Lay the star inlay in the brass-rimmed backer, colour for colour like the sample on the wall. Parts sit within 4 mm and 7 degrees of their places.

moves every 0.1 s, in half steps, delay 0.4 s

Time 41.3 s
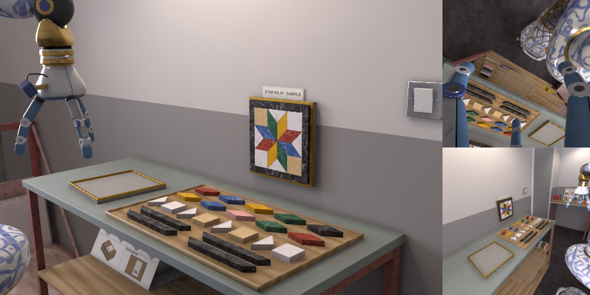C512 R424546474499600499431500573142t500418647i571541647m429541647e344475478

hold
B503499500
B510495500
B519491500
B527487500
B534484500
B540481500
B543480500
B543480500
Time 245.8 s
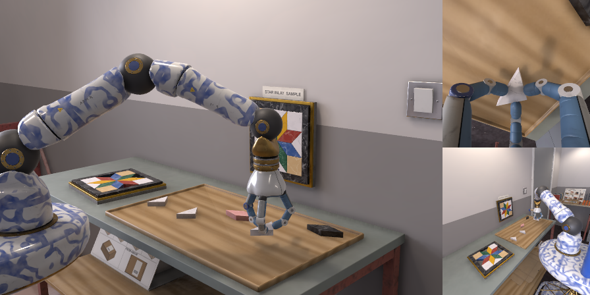C512 R523608518499600499567500425027t500477632i518510633m482510633e450517539

R442492564501454502500
R431492574501444502500
R428494580501440502500
R428496582499440504500
R428496582499440504500
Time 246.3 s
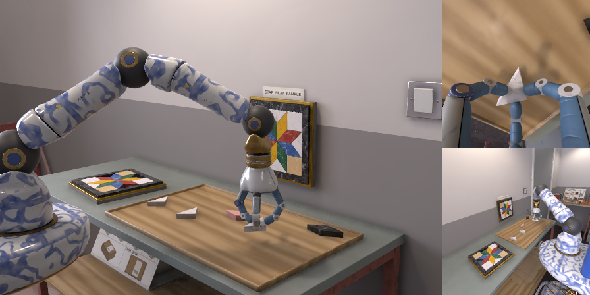C512 R515607527499600500581501442027t500477632i518510633m482510633e444511544

R428496582501438504500
R428496580501438506500
R428498580499440506500
R428498582499442504500
R428498582499440504500
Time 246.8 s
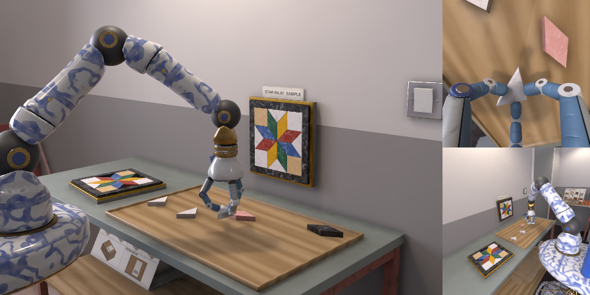C512 R495606549497600499600503496027t500477632i518510633m482510633e430498550

R428500580499440504500
R428500582499440504500
R428500582499440504500
R428500582499440504500
R428500582498440501500
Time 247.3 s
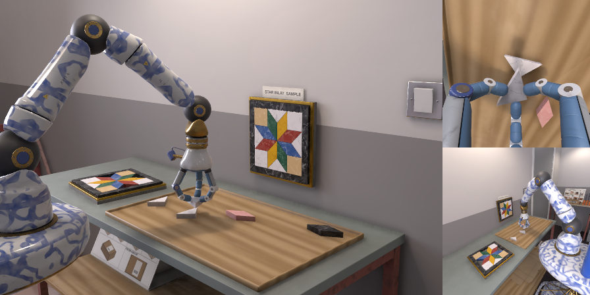C512 R477606568495600496588507547027t500477632i518510633m482510633e420493553

R426502581498440501500e466500529
R426502581498440501500e468504530
R428504582498442501500e473508529
R428504580500442502500i492493495m508494495e475510529
R428504580498440501500
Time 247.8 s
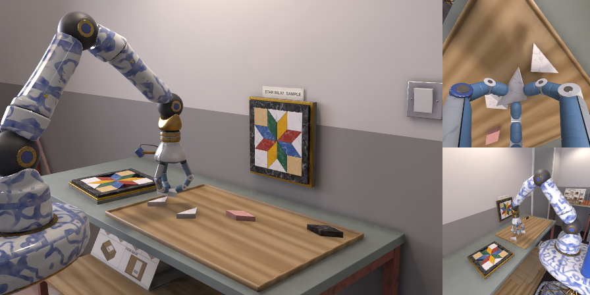C512 R455607593497600491542510590027t500477632i518510633m482510633e409491560

R426504579498440500500
R426504581498440500500
R426506581498440500500
R430508578498442500500
R442508564500452500500
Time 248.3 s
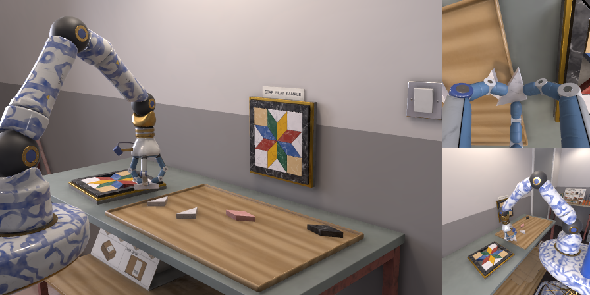C512 R435608615503599488487513598027t500477632i518510633m482510633e401494569

R456506547500464500500
R476504525500480500500
hold
hold
R502498499
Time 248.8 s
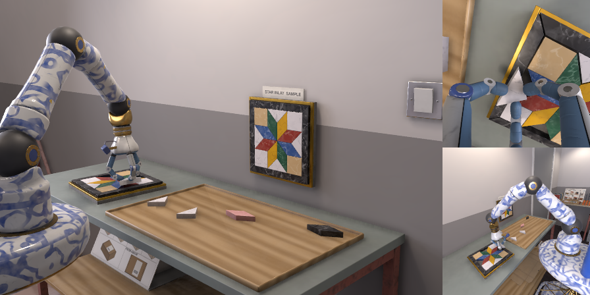C512 R418610634509599488442515580027t500477632i518510633m482510633e396500577

hold
hold
R502508499m507494495
R504516499498500501500
R501512502
R497506505
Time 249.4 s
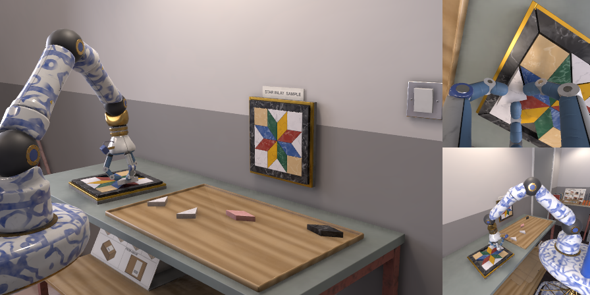C512 R417610635509599488440515579027t500477632i518510633m482510633e396500578

R498502501509500506500
R503504497518502512500
R505504495516502512500
R503506497510500509500
hold
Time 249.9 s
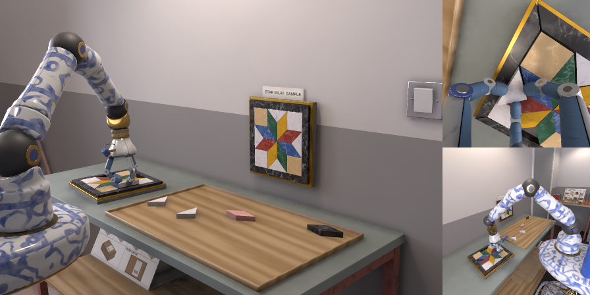C512 R417613635508599488440514578027t500477633i518510633m482510633e397502579

hold
hold
Rt500505498i495495496m505495497
Rt500502499i498498499m502498499
Rt500499500i501500500m499500500
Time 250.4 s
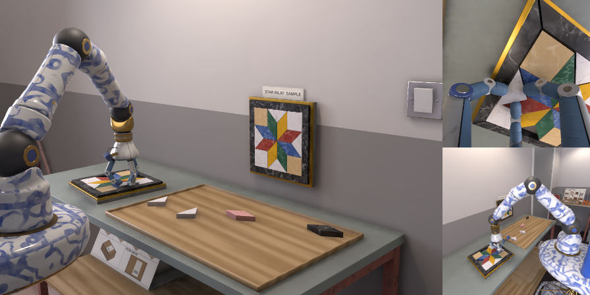C512 R418614635500600498440501580027t500477633i518510633m482510633e401500575

Ri501501500m499501500
Rt500498500i502502500m498502500
Ri503503500m497503500
hold
hold
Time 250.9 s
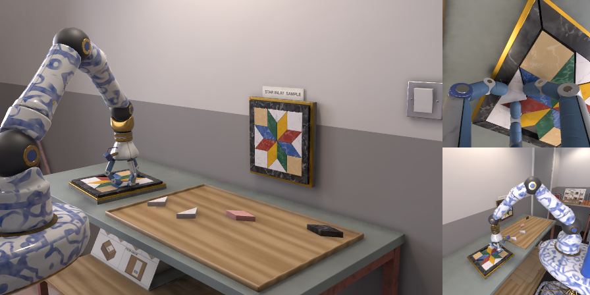C512 R418614635500600498440501580028t500476633i519510633m481509633e401500575

hold
R500492500
R500484498
R500474498t500501500
R503468497t500499500i502501500m498501500
R522474476500510500500t500497500i503502500m497502500
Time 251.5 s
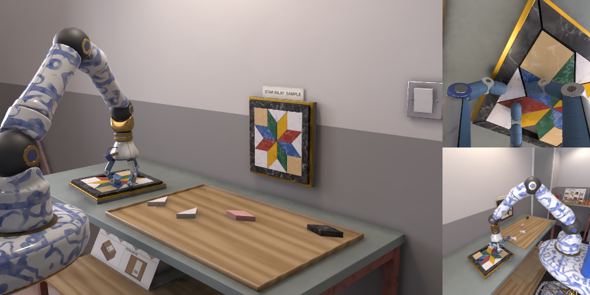C512 R418614635500600498440502580034t500475633i522513633m478512633e401499575

R544484451500522500500
R564490429500530500500
R576496413500538500500
R583500407500540500500
R586502405500540500500
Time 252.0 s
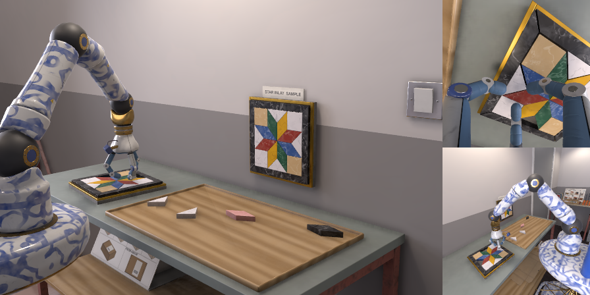C512 R421607631500600498444501583039t500473633i524514633m476513633e401495569

R583504407498540500500
R581506408498540500500
R583510407500540500500
R583512407500542500500e529504480
R583516407498540500500
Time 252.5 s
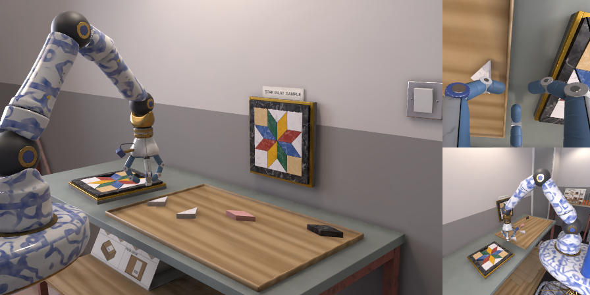C512 R442607607499600499477501597041t500472633i525514633m475514633e408490558

R581518410499538498500
R569520424499532498500
R550518444500524500500
R525510471500514500500
R506504491
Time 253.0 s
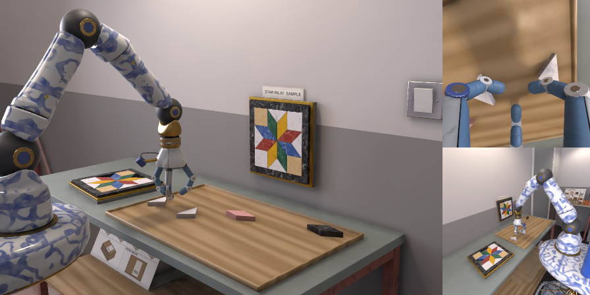C512 R465610582499600499515501599041t500472633i525514633m475514633e417491551

hold
hold
R500512500
R500522500500500498500
R501520502
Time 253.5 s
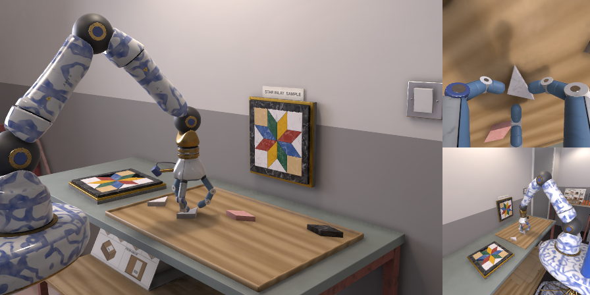C512 R474614572499600499531501595041t500472633i525514633m475514633e422493550

R500512500
hold
hold
Rt500505500i497498500m503498500
Rt500507500i495497500m505497500
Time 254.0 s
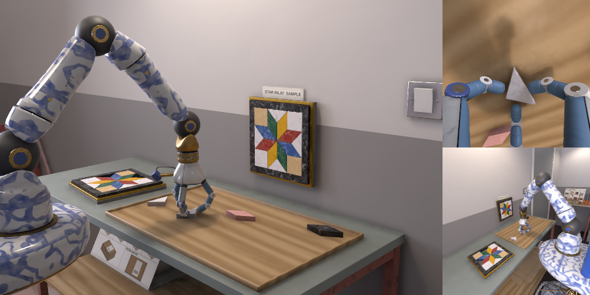C512 R474617572500600500530501595041t500472633i525514633m475514633e424495551

hold
Ri495497500m505497500
Rt500502500i495497500m505497500
Rt500499499i499499499m505497499
Rt500500498i496498497m503498497
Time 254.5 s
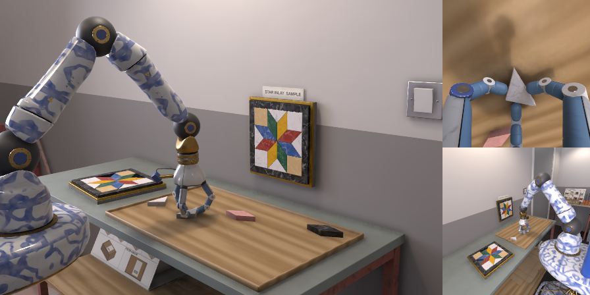C512 R474618572500600500530500595031t500478633i521512633m479512633e424495551

Rt500503497i493496495m506497495
hold
Ri494497497m506498497
hold
hold
hold
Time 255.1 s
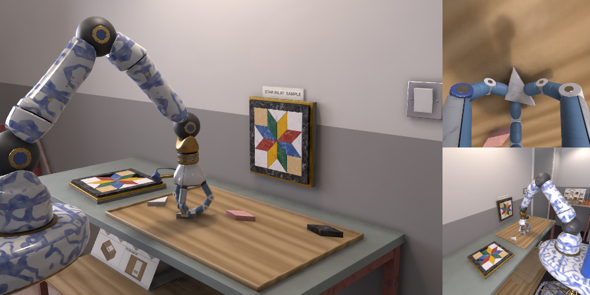C512 R474618572500600500530500595028t500478632i519511632m481510633e424495551

R500494500
R500488500
R500480500
R500472500
R500464500
R500460500i494496496m506497496
R498474500t500504498i493495496m507496495
Rt500505498i492495496m508496495
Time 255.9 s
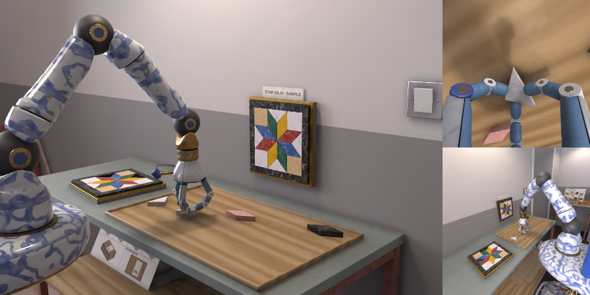C512 R474614572500600500531500595027t500478632i519511633m482510633e422493550

hold
hold
R486494525500512500500i492495495
R469490554500528502500
R455490578501540502500
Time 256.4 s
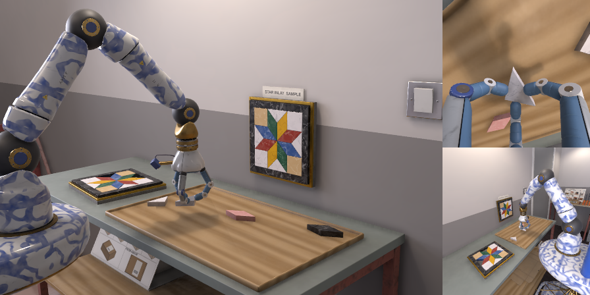C512 R474608572500600500531500595027t500477632i519510633m482510632e419490548

R448494593504548501500
R442496599504552501500
R440496599506554501500
R440496599506554501500
R442498599506552501500
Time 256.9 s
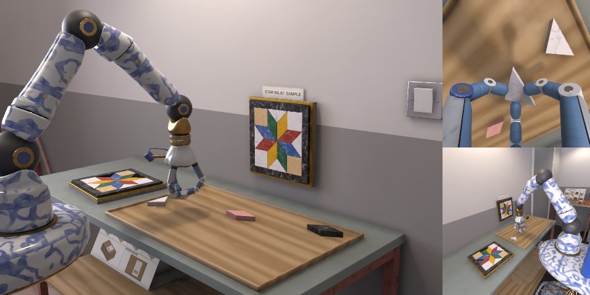C512 R465606587499600501556500583027t500477633i519510633m482509632e413491555

R440500599506552501500
R440502597504552499500
R442502599504552499500e451526552
R442504599506554499500e448530554
R440504599506554499500
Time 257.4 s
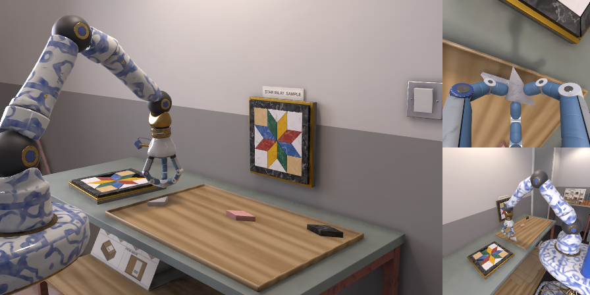C512 R450606612500600504587498550027t500477633i519510633m482509632e405493565

R440506599505552497500
R442508599505552497500
R445510596505552497500
R453510579505542497500
R464510559502532499500
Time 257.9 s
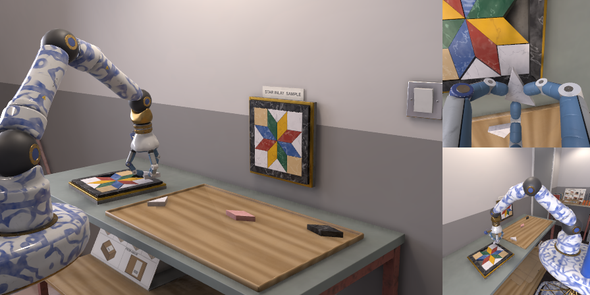C512 R433607642505600506600495496027t500477633i519510633m482509632e389503582

R483506531502518499500t500506496i493494495
hold
R500498498
hold
R500502500
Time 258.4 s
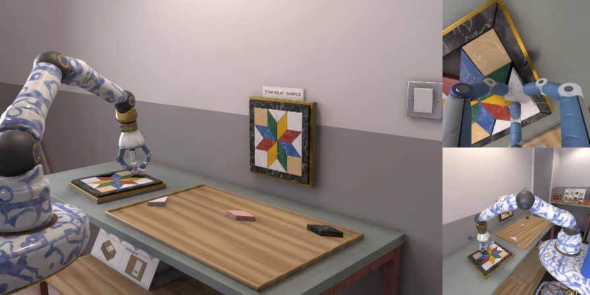C512 R422610661510599506592493462027t500477633i519510633m482509632e380515592

R502508500502500499500m507496496
R502516500
R499512498502500499500
R497504497500500500500
R499502498494500509500
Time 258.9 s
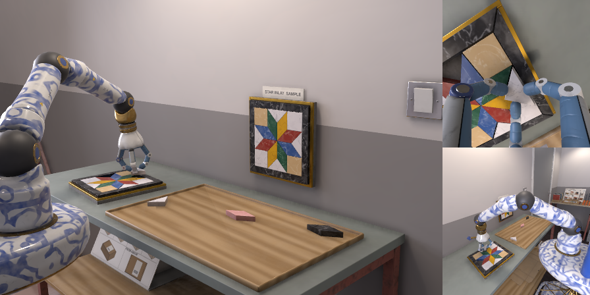C512 R422611661511599507592493462027t500477632i519510633m482509632e380515592

R503506503488500518500
R507508504488500516500
R504506501491500510500
R500502498
hold
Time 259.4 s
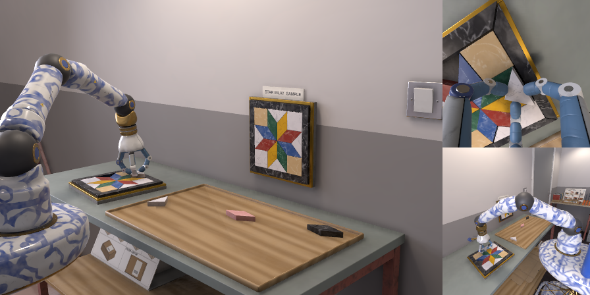C512 R421613661505600503592497462027t500477632i519510633m482509632e383519594

R500500500
hold
hold
hold
Rt500503498i496497498m503498498
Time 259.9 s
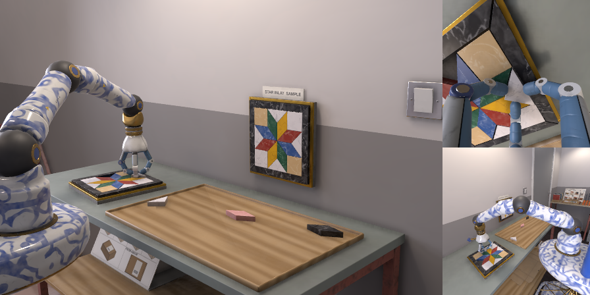C512 R422614661500600499593500462027t500477632i519509633m482509632e386522595

Rt500500501i499500500m501500500
Rt500499500i501501500m499501500
Rt500498500i502501500m498501500
Rt500497500i503502500m496502500
Rt500498500i502502500m497502500
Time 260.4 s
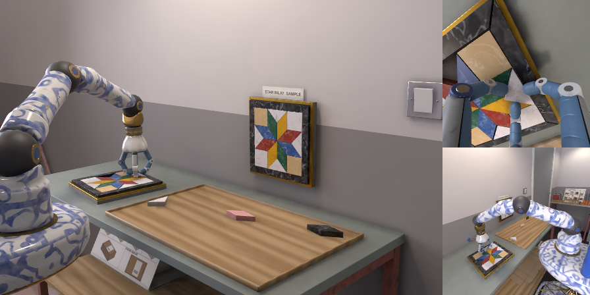C512 R422614661500600499593500462027t500477633i520509633m482509633e386522595

Ri501502500m498502500
hold
R500496500
R500488500
R500478500
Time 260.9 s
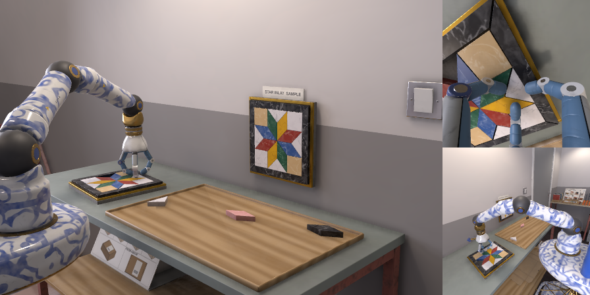C512 R422614661500600499593500462034t500474633i522512633m478512633e386522595

R500470500
R508470485500504500500t500497500i503502500m497502500
R518478457500510500500
R533486428500514500500m498502500
R545492406500518500500
R549498394500522500500
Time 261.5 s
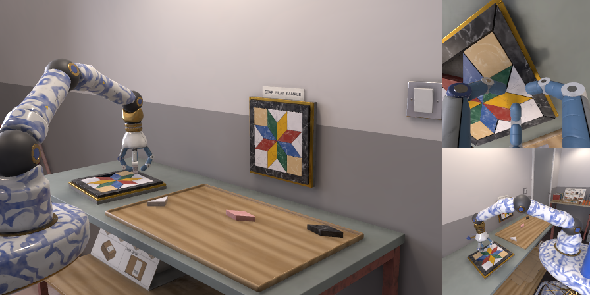C512 R422609661500600499592500462035t500474633i522512633m478512633e386518593

R548502390498524500500
R551506389498522501500e511462463
R551510389498522501500
R551514389498522500500
R550518391498522500500
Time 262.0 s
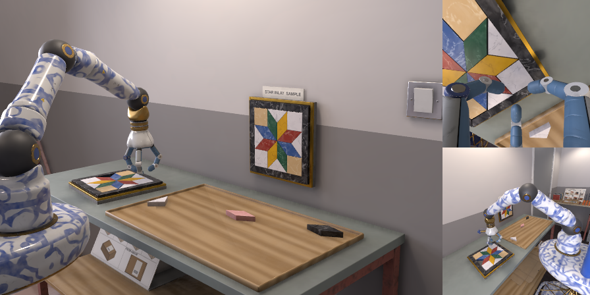C512 R432607638500600500585500447041t500472633i525514633m475514633e388503582

R546522402498520500500
R537522422498516500500
R522516450498512500500
R509508479
hold
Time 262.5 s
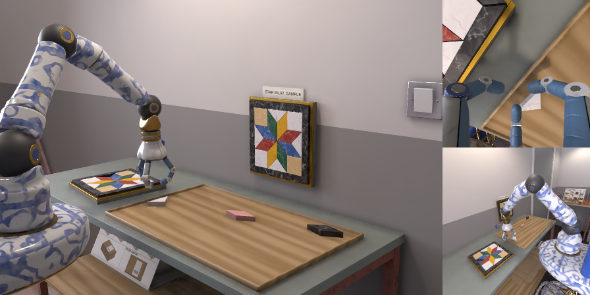C512 R446611608499600500572501431041t500472633i525514633m475514633e394496573

hold
hold
R500510500
R500522500
R500520500
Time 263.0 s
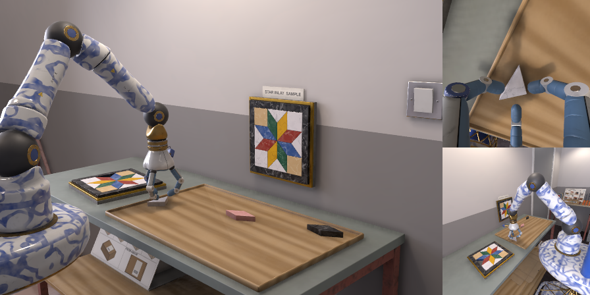C512 R450614599499600499567500426041t500472633i525514633m475514633e397496572

R500512498
hold
hold
Rt500504500i497499500m502498500
Rt500506500i495498500m504497500
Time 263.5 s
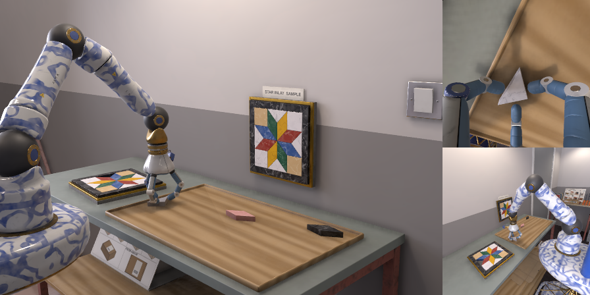C512 R450617599499600499567500426041t500472633i525514633m475514633e398498574

Rt500506500i495497500m504497500
Ri495497500m505498500
Rt500503500i495497500m505498500
Ri495497500m505498500
Rt500499499i498499498m502499499
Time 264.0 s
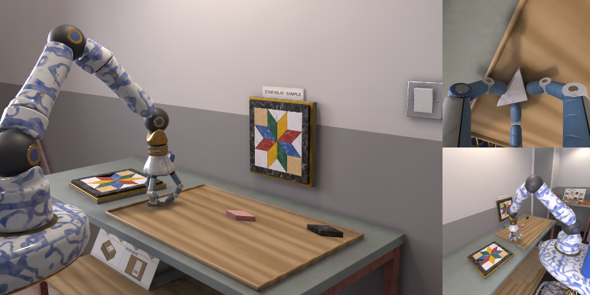C512 R450618599499600499567500426032t500477633i521512633m478512633e398498574

Rt500501498i495497496m505497497
Rm505497496
hold
Rt500503499i495497497
Rt500504498i494497496m506497496
Ri493496496m506496496
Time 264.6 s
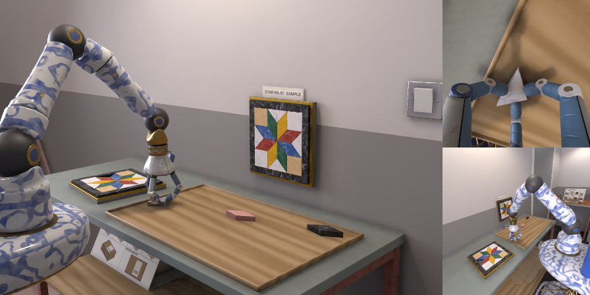C512 R450618599499600499567500426028t500477632i518510633m481510633e398498574

R500496500t500505497m507496495
R500488500i492495495
R500480500
R500472500
R500464500
R500460500
R500474500
R500490500
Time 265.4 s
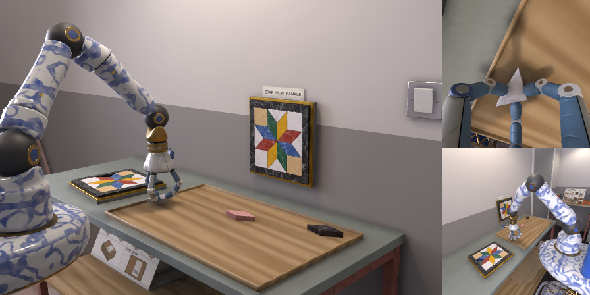C512 R450614599500600499567500426027t500477632i518510633m481510632e397496572

hold
hold
R482496523
R462492547501502502500i493495495m507495495
R444490565503502503500
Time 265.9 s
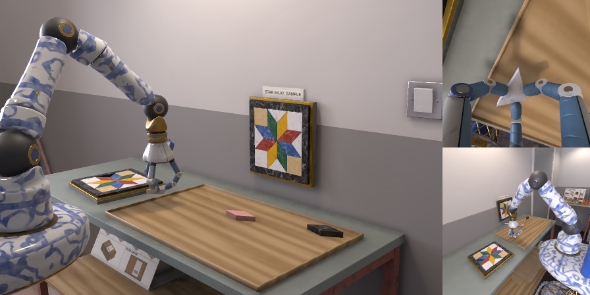C512 R450608599500600499567500426027t500477632i518510633m481510632e395493570

R435492577503502503500
R429494584503502505500
R429496584503504505500
R429498582503504503500
R429500582505502503500e465522527
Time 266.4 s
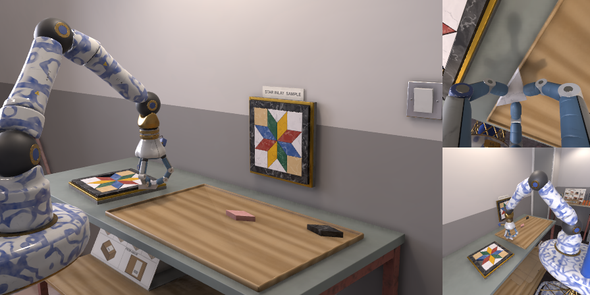C512 R439606612498600501566502425028t500477632i518510633m481510632e389494572

R429502584505502505500
R431504585505504503500
R431504583503504503500
R431506583503502503500
R431508583505502505500
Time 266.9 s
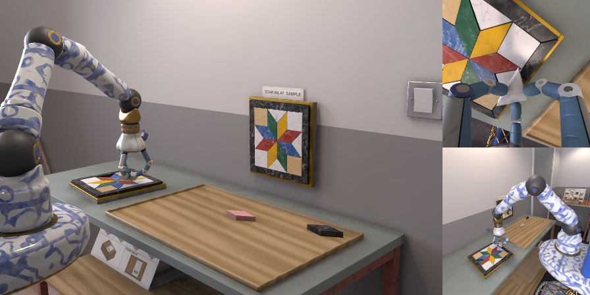C512 R419606635495600503564506423028t500477632i518510632m481510632e380500580

R432510581505504505500
R443510567505502503500
R458512550
R480506526504502501500
Rt500505498i493494496m507494495
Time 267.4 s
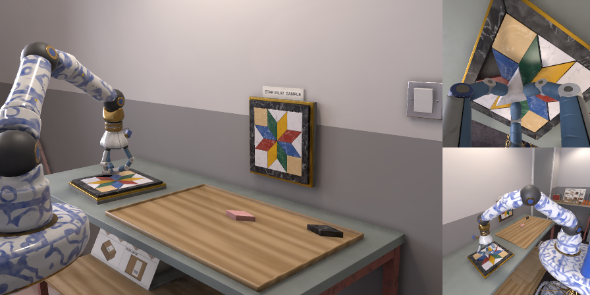C512 R400608658492599506561510421028t500477632i518510632m481510632e373511589

R500498500
hold
R502502500
R502510499
R502516499
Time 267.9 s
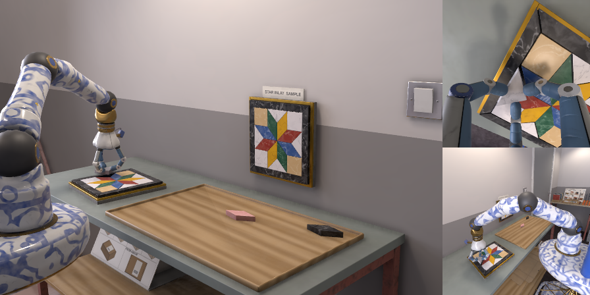C512 R395610665491599508560512421027t500477633i518510633m481510632e372515591

R503512497
R505504497
R502502499491500494500
R498504501482500488500
R495506505484500488500
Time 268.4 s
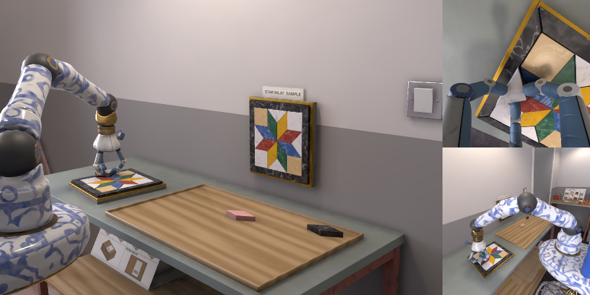C512 R395612665491599508560512421027t500477633i518509633m481509632e372516592

R497506503492500492500
hold
hold
hold
R500500500t500503498i497497498m503497498
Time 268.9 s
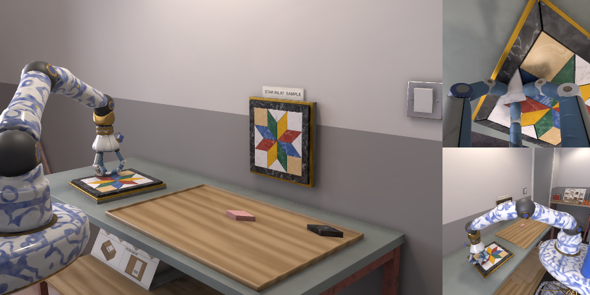C512 R395614665499600498560499420027t500477633i518509633m481509632e370522595

Rt500501500i499500500m501500500
Rt500499500i501501500m499501500
Rt500498500i502501500m498501500
Rt500497500i503502500m497502500
Rt500499500i503502500
hold
Ri501501500m499501500
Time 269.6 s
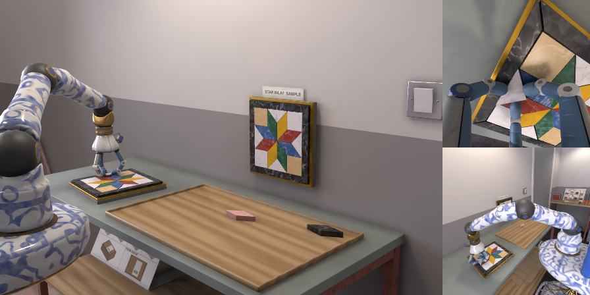C512 R395614665499600498560499420028t500476633i518510633m481510632e370523595

R500496500
R500488500m500501500
R500478498
R500470498
R500460500498500500500
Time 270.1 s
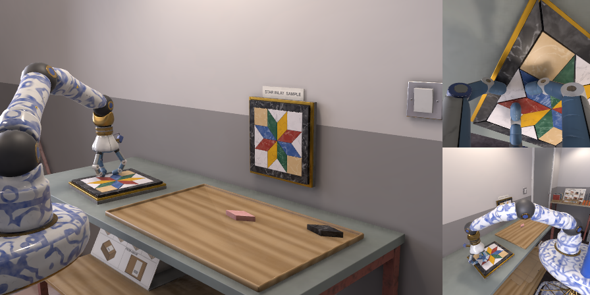C512 R395614665499600498560499420034t500475633i522512633m478512633e370522595

R500450500
R496444501500490500500t500495500i505503500m495503500
R489440502500474500500t500491503i510506504m491505505
R481438502500458500500t500488508i513508510m488507510
R472438504500444500500t500485512i514509512m486508512
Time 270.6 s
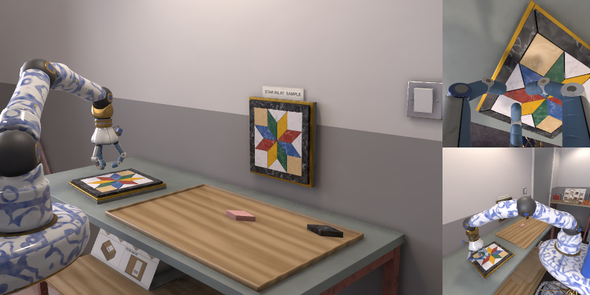C512 R395605665500600497560498420034t500475633i522512633m478513633e370519593

R468442505500436500500t500485510i513508509m486508509
R468450505500436500500
R470462505500436500500
R468470505501434502500
R470482505501442502500t500498500e492498498
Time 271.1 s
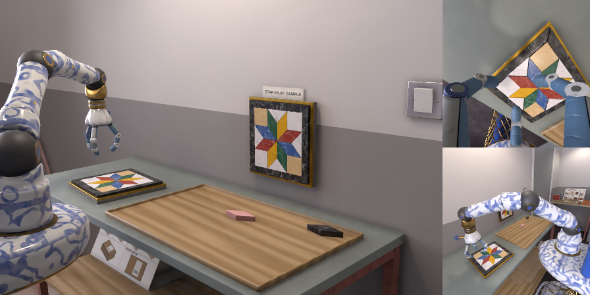C512 R389588666500600498588499453075t500456645i540523645m461523645e370513589

R477498503500454500500
R485506503500470500500t500499500
R496504501500486500500
hold
hold
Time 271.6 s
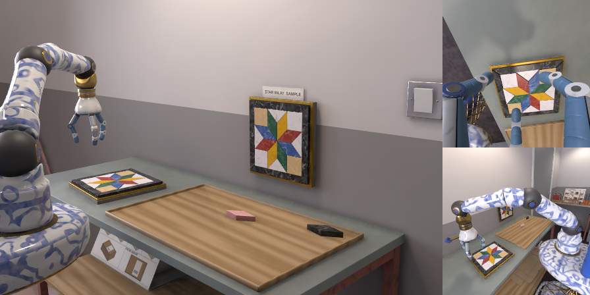C512 R382581668500600499600500503084t500450647i543525647m456525647e369511588

hold
hold
hold
hold
hold
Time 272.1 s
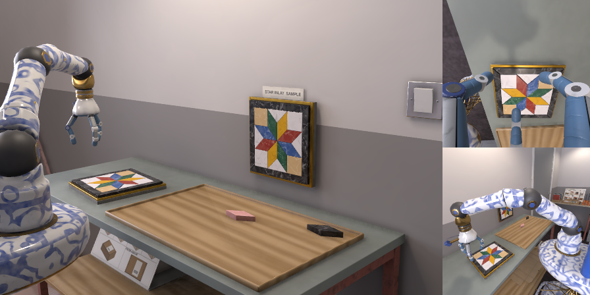C512 R380582668501600499599500513084t500450647i543525647m456525647e369511588

hold
hold
hold
hold
hold
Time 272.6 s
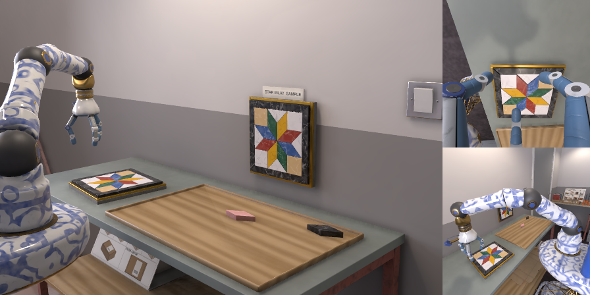C512 R380582668501600499599500513084t500450647i543525647m456525647e369511588

done
